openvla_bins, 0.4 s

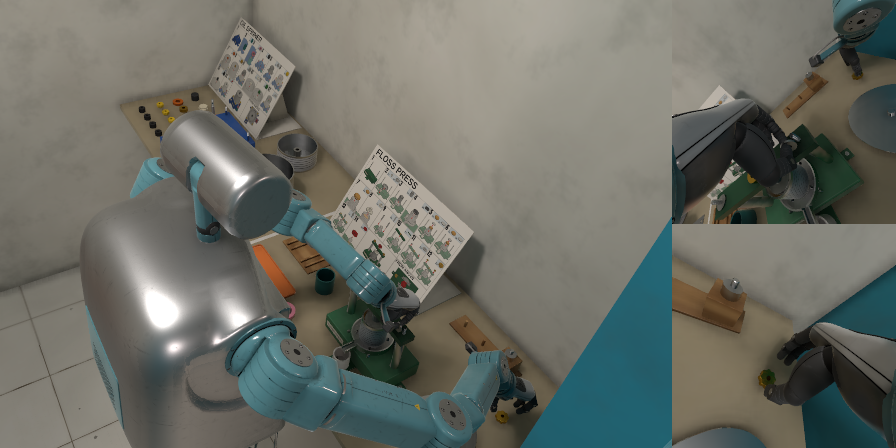R 399 429 1380, -10 73 68, 99 0 14, 44, tips 15 17 124, 24 76 125, 7 77 125. L 142 234 1350, -9 73 68, -84 31 -45, 0, tips 17 -37 106, 19 -51 108, 6 -44 68. Base. Camera 1264, 10 -73 -68

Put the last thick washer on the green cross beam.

128 128 128 128 128 128 117 128 128 128 128 128 128 128 128 128 123 119 135 126 141 149 2 128 128 128 128 128 128 128 128 128 128 128 128
